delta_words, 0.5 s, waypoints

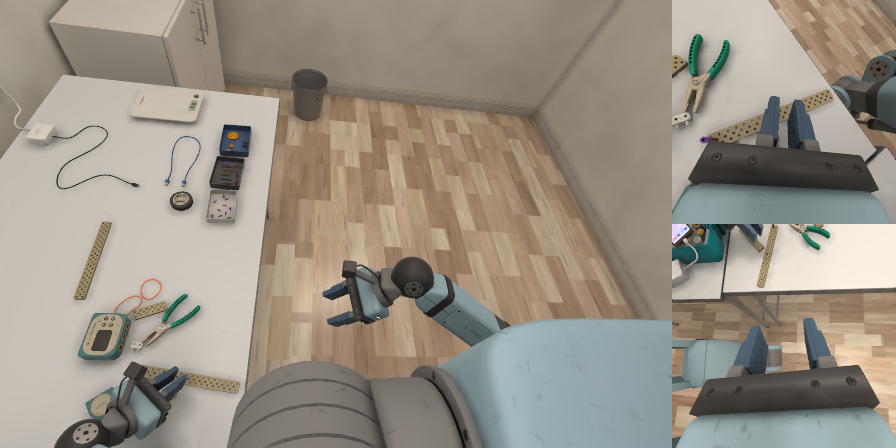R 91 664 251, -76 63 -15, -19 0 98, 46. L -221 797 130, 51 54 67, 79 0 -61, 15. Camera 871, 12 82 56, 99 -14 0

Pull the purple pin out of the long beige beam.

R right 0 L right 12 down 44 away 15 cw 1 open 1
